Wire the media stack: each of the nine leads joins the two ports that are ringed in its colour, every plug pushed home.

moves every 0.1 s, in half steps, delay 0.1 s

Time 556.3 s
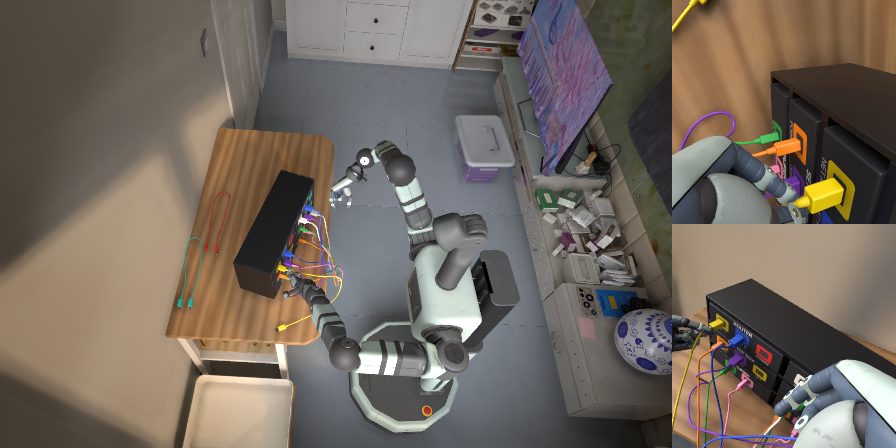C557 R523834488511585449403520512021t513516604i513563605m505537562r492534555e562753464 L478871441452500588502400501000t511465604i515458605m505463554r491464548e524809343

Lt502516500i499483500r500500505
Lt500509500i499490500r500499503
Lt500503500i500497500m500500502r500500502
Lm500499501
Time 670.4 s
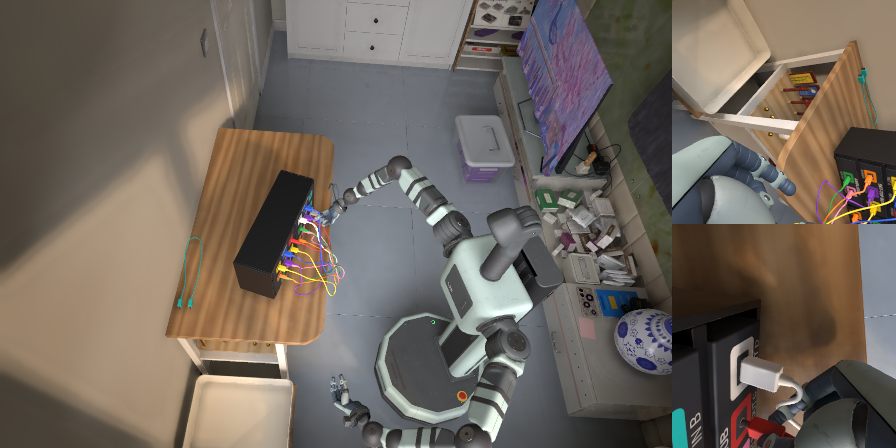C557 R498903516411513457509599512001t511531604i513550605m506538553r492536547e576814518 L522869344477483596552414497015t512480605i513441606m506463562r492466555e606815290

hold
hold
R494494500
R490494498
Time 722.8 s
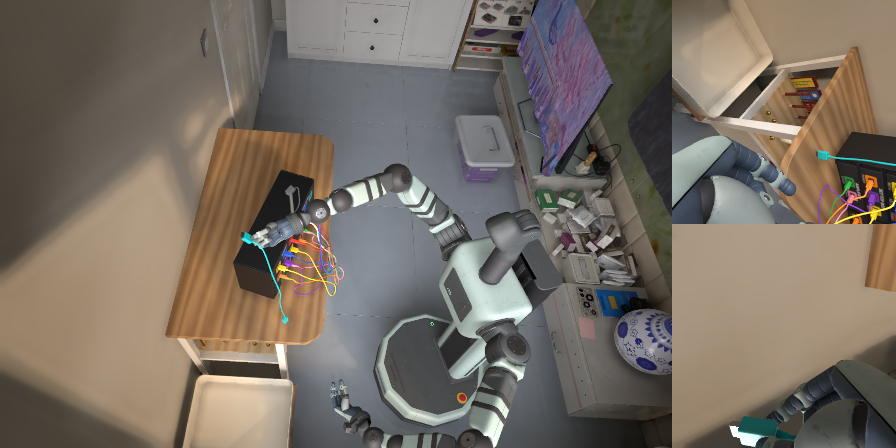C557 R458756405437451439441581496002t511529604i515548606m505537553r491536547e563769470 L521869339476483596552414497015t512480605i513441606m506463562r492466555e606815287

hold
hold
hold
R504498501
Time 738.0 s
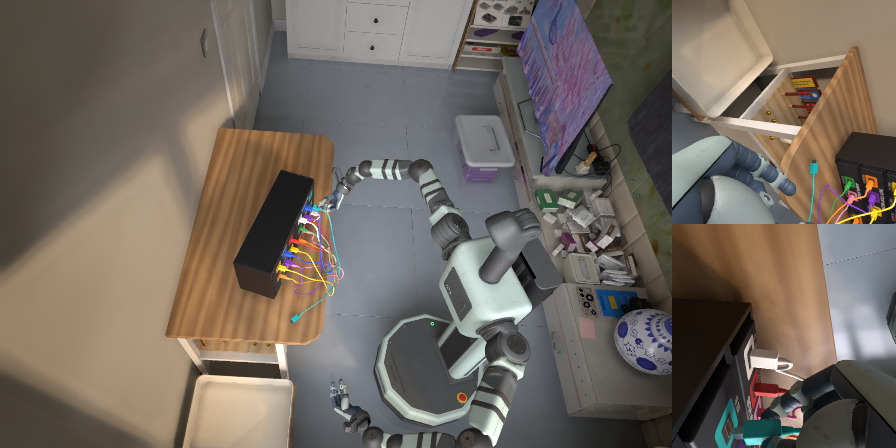C557 R504886524411506455518596477000t507532603i519547606m505537552r491536547e601827526 L521869340476483596552414497015t512480605i513441606m506463562r492466555e606815287

hold
hold
R503498497
Rt510513496
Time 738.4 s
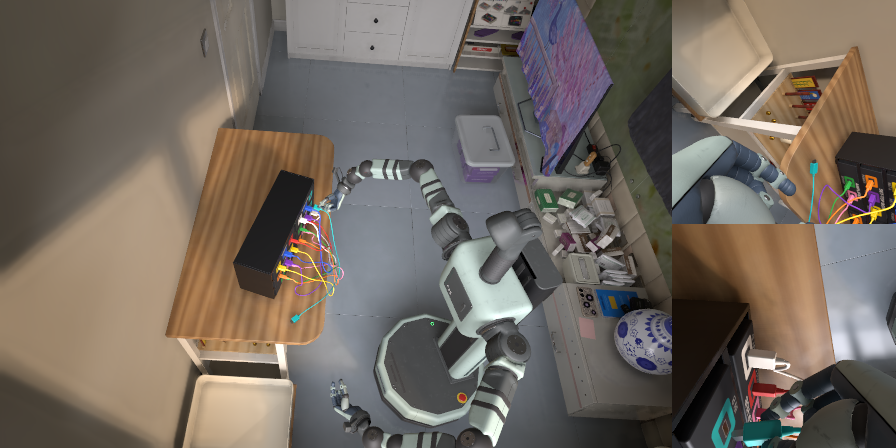C557 R504886524411506455518596477000t507531603i519547606m505537552r491536547e601827526 L521869340476483596552414497015t512480605i513441606m506463562r492466555e606815287

hold
Rt510511497i496486494
Rt510509498i496488495
Rt509508498i497490496
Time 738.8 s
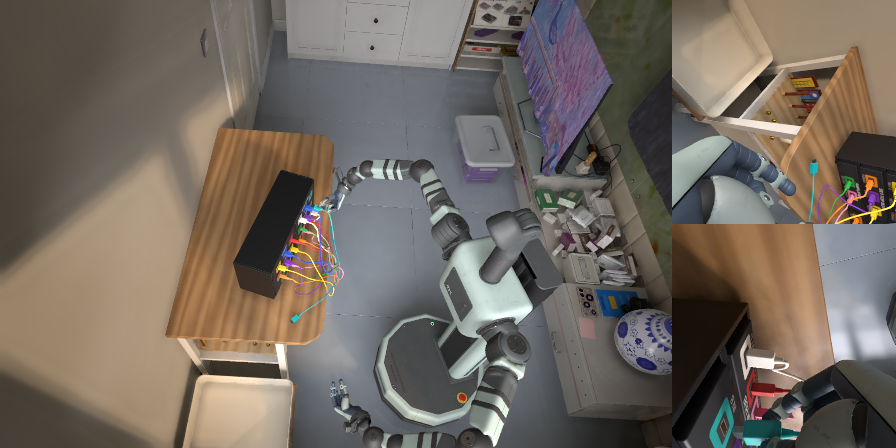C557 R504886524411506455518596477001t509529604i515548606m505537552r491536547e602827526 L521869340476483596552414497015t512480605i513441606m506463562r492466555e606815287

Rt505509497i501492497
Rt501509497
Rt499509497m500500501
Rt498508498r500500501
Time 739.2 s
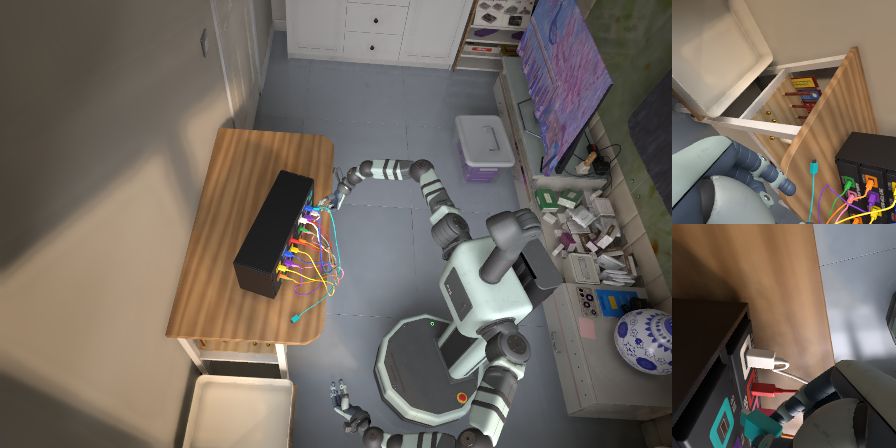C557 R504886524411506455518596477003t514528605i513549606m505537552r491536547e601827526 L521869340476483596552414497015t512480605i513441606m506463562r492466555e606815287

Rm500500502
Rt499507498i501492498
hold
Rr501500501
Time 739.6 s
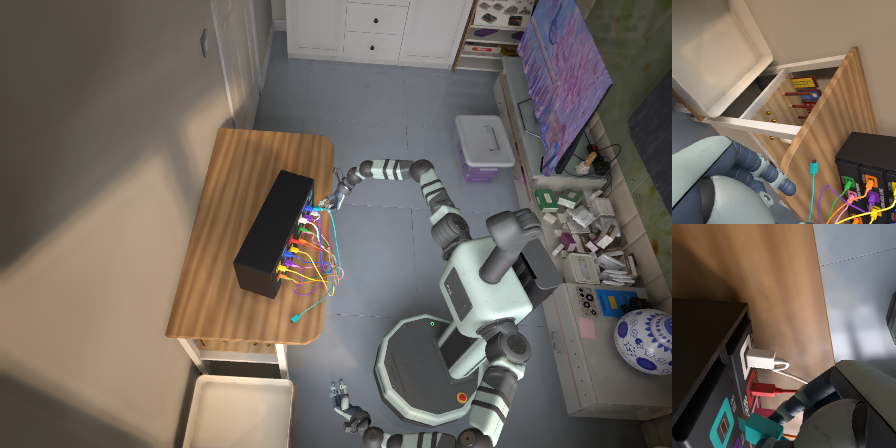C557 R504886524411506455518596477003t510528604i513549606m505537554r491536548e601827526 L521869340476483596552414497015t512480605i513441606m506463562r492466555e606815287

Rm500500501
Rt501507498
Rt500510497i502489496
R503498499503500503500t500511497i502488496m500500499r500500499
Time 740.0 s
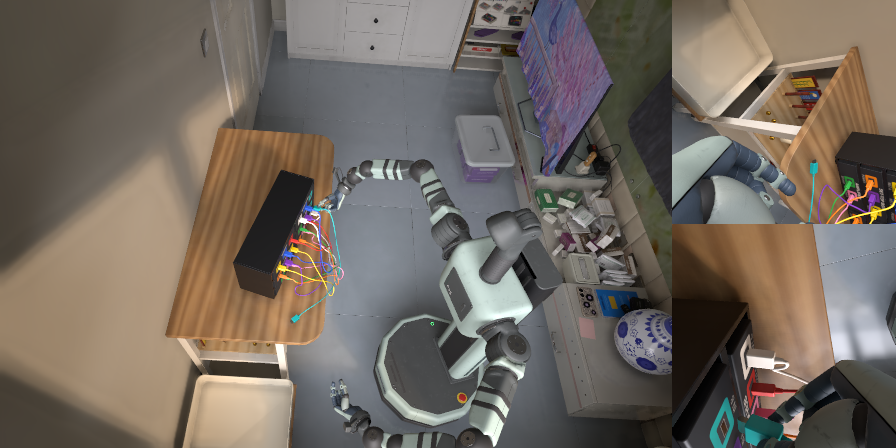C557 R504886524411506455518596477003t509528604i513549606m505537555r492536549e601827526 L521869340476483596552414497015t512480605i513441606m506463562r492466555e606815287

R503498499510500508500
R503498499514498514500m500500498
R504498500519498518500
R504500501520498521500t504510497r499500499
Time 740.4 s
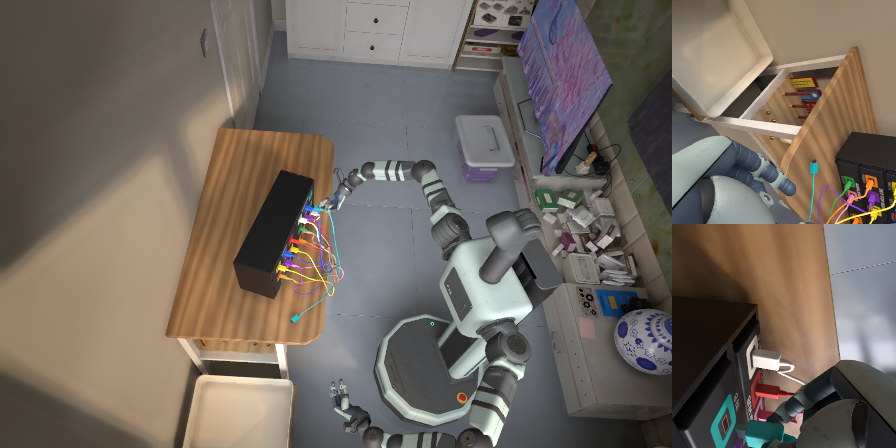C557 R504886524411503455511598485001t506529604i513548606m505537554r492536548e604828526 L521869340476483596552414497015t512480605i513441606m506463562r492466555e606815287

R502498501520498521500
R500498500517498518500
R500500500514500514500
R498498499507500509500
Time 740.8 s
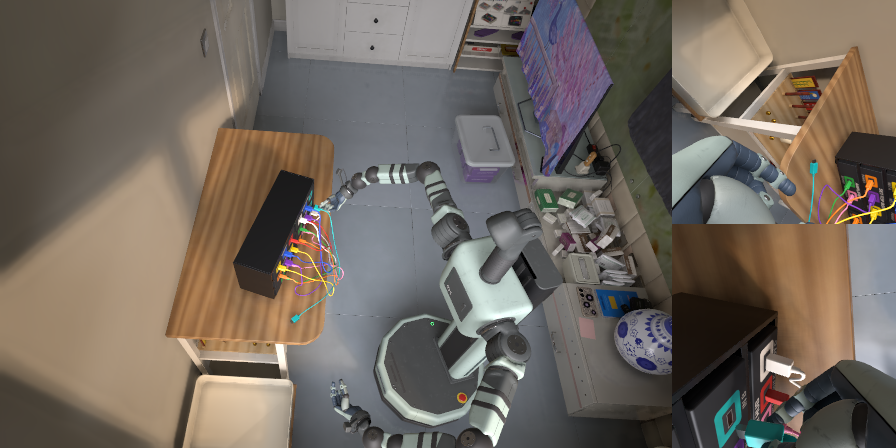C557 R504887524411497454497600499001t506529604i513548606m505537553r491536547e608830527 L521869340476483596552414497015t512480605i513441606m506463562r492466555e606815287

R500496500503500503500
R500496500
hold
hold
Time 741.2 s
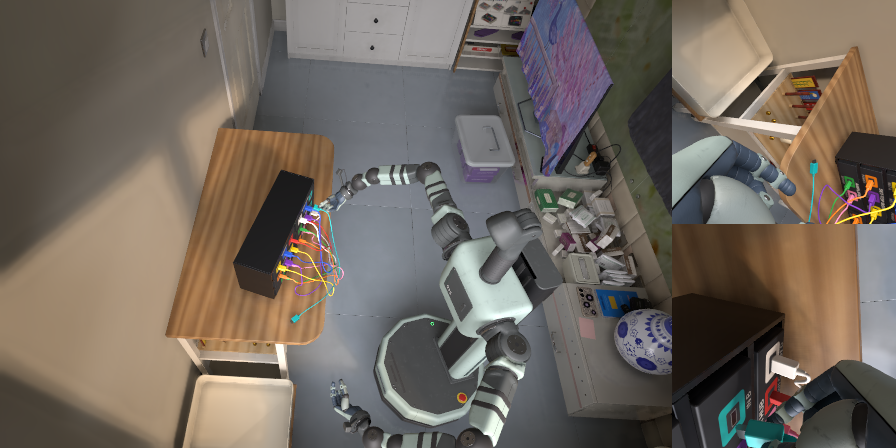C557 R503886524411495454494600501001t506529604i513548606m505537553r491536547e609830527 L521869340476483596552414497015t512480605i513441606m506463562r492466555e606815287

hold
Rt503509498i502490497
Rt503508498i501491497
Ri501492497
Rt504507498r500500501
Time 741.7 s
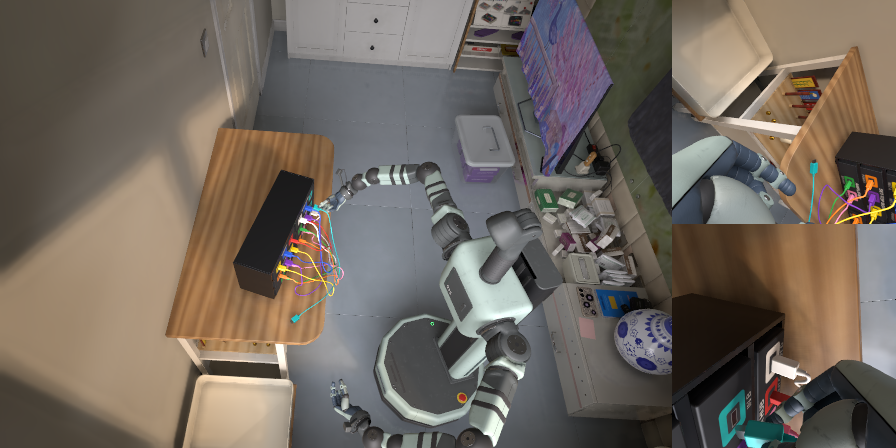C557 R503886524411495454494600501002t506529604i513548606m505537553r491536547e609830527 L521869340476483596552414497015t512480605i513441606m506463562r492466555e606815287

Rm500500501
Ri501493498
Rt504507499
Rm500500501r501500501
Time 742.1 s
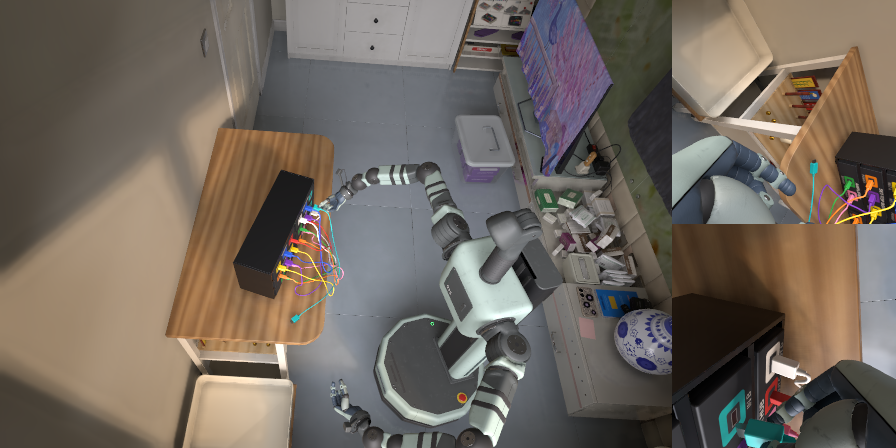C557 R503886524411495454494600501002t507528604i513548606m505537554r491536548e609830527 L521869340476483596552414497015t512480605i513441606m506463562r492466555e606815287

hold
Rm500500501
hold
R503498499496500499500
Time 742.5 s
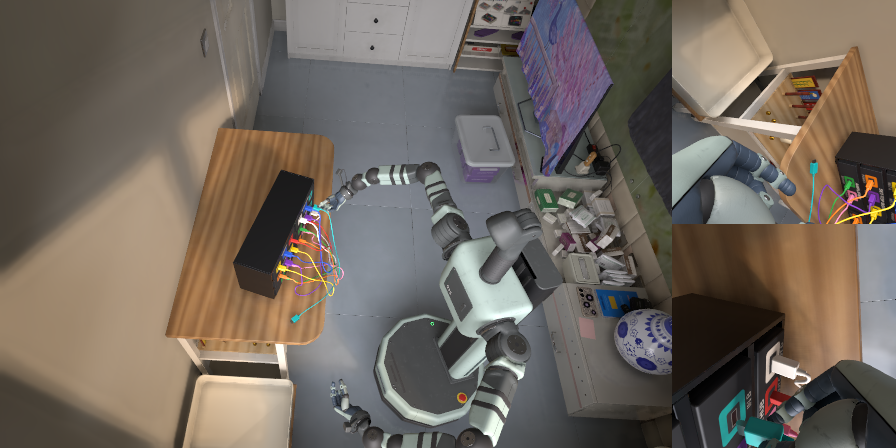C557 R503886524411495454494600501002t508528604i513549606m505537555r492536549e609830527 L521869340476483596552414497015t512480605i513441606m506463562r492466555e606815287

R504498500490500494500
R504498500481502488500
R503496499474502483500
R503498499475502481500
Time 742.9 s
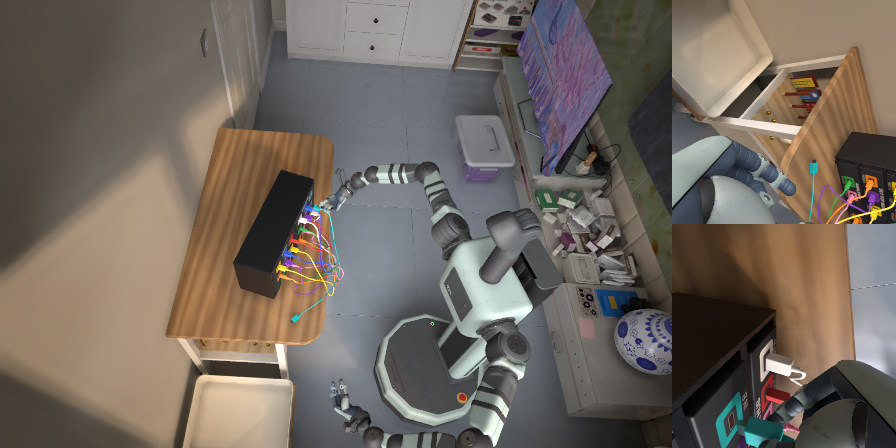C557 R503887524411497455503599488002t508528604i513549606m505537555r492536549e606830526 L521869340476483596552414497015t512480605i513441606m506463562r492466555e606815287

R502498501480500485500
R499498502487500490500
R497496501
R498498499498500499500
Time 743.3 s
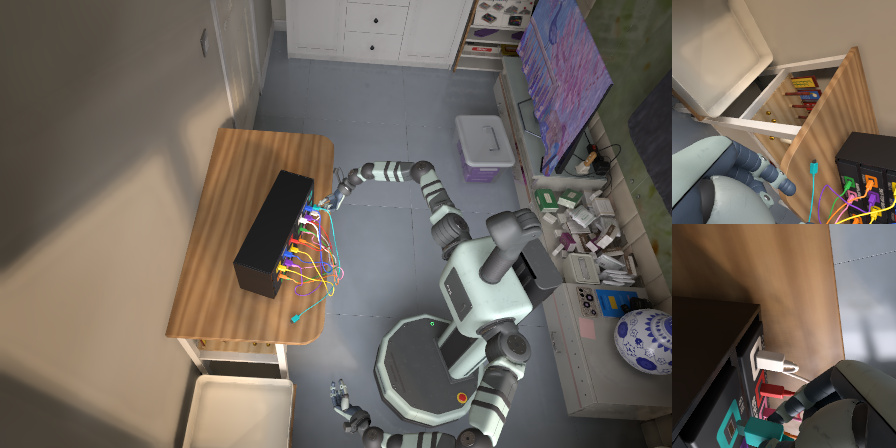C557 R503887525410499455510597477002t508528604i513549606m505537555r492536549e602828526 L521869340476483596552414497015t512480605i513441606m506463562r492466555e606815287

R501496498
hold
hold
hold
R503498497503502503500
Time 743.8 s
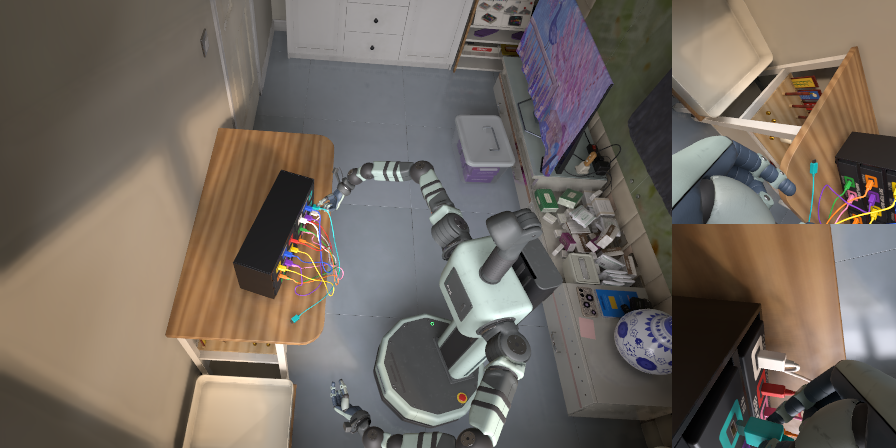C557 R503887525411499455510597477002t508528604i513549606m505537555r492536549e602828526 L521869340476483596552414497015t512480605i513441606m506463562r492466555e606815287

R503498497506504507500
R503498497505504509500
R503498497505502509500
hold
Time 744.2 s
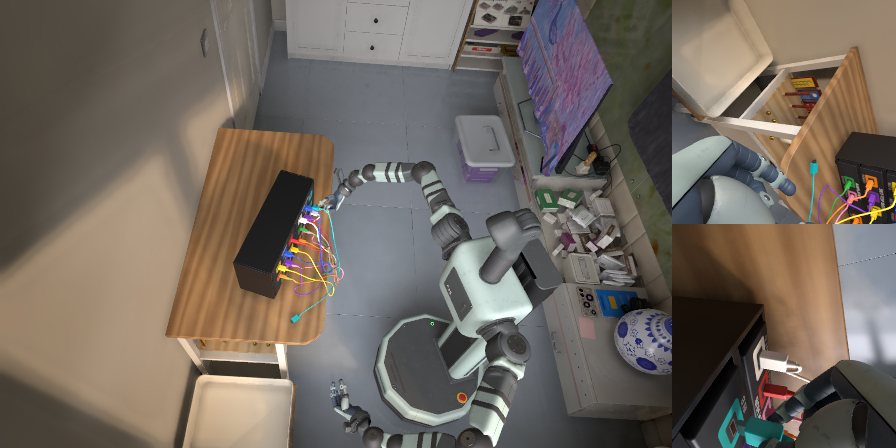C557 R503887525410497457506598480002t508528604i513549606m505537555r492536549e604829526 L521869340476483596552414497015t512480605i513441606m506463562r492466555e606815287

hold
R503496499
hold
hold
hold
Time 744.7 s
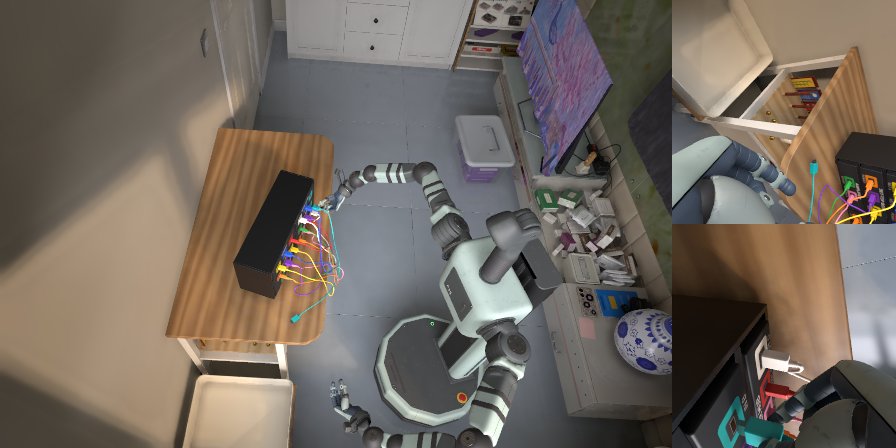C557 R503887524410495457504598481002t508528604i513549606m505537555r492536549e605830526 L521869340476483596552414497015t512480605i513441606m506463562r492466555e606815287

hold
R500498500500496500500
R497498501
R496496500
R497498501
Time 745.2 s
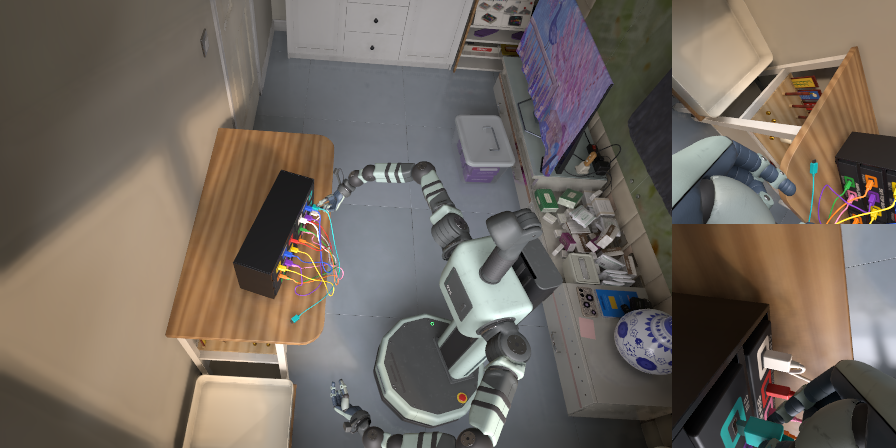C557 R502887525410495456504598481002t508528604i513549606m505537555r492536549e604829526 L521869340476483596552414497015t512480605i513441606m506463562r492466555e606815287

R500496500
R500496500
R498496499
R498498499
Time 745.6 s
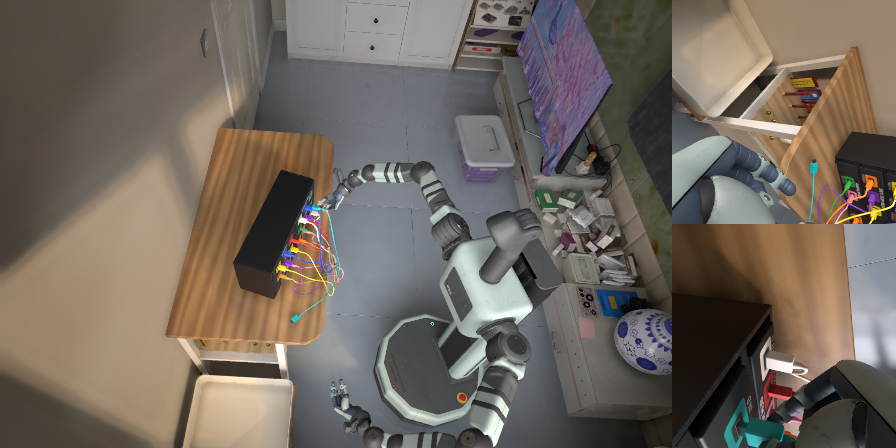C557 R502887525410496456505598481002t508528604i513549606m505537555r492536549e603829526 L521869340476483596552414497015t512480605i513441606m506463562r492466555e606815287

hold
R498496499
R498494499
R496494500
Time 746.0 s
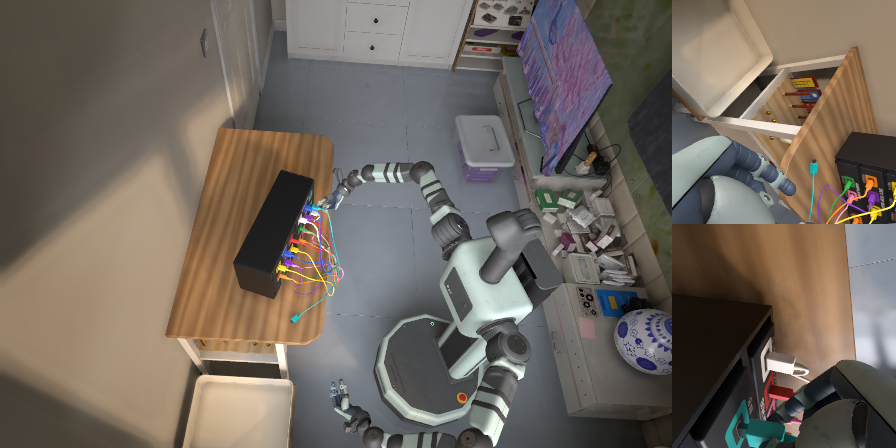C557 R501887525410496456505598481002t508528604i513549606m505537555r492536549e602829526 L521869340476483596552414497015t512480605i513441606m506463562r492466555e606815287

R493494501502500501500
R494492500507500499500
R496492499515500495500
R499492497517500496500
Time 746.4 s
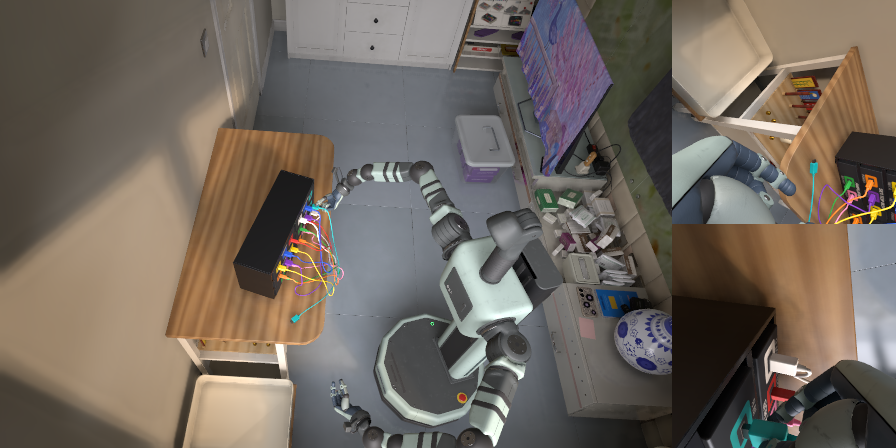C557 R501886526410500456507599486002t508528604i513549606m505537555r492536549e602828526 L521869340476483596552414497015t512480605i513441606m506463562r492466555e606815287

R499494497512500496500
R496496499495502502500
R496498499477500508500
R498498499470500511500
